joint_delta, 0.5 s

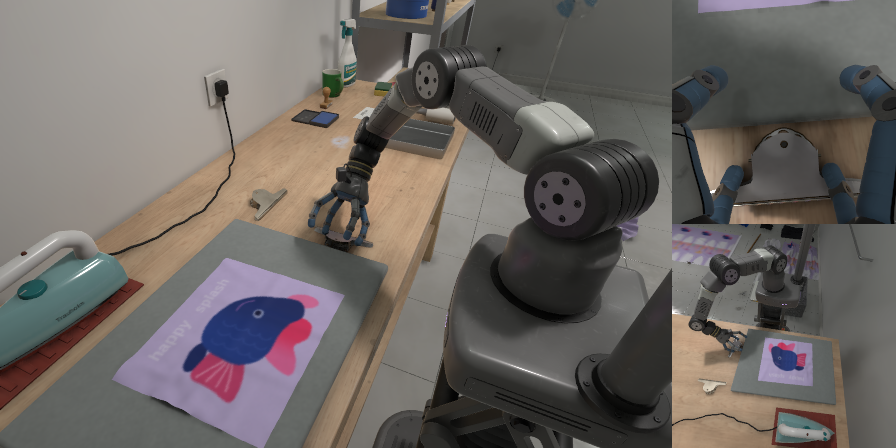R joints 39 72 68 37 74 -11, 400 -138 48, 5 70 -71, 67 -55 -50, 99, tips 0 -58 123, 58 0 123, 0 55 123, -58 0 123. Torso joints 328. Camera 140 502 585, 30 -74 -60, -92 -40 3

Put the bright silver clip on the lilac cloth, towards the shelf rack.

R500502499499500503485t500500500i500500500m500483500r520500500
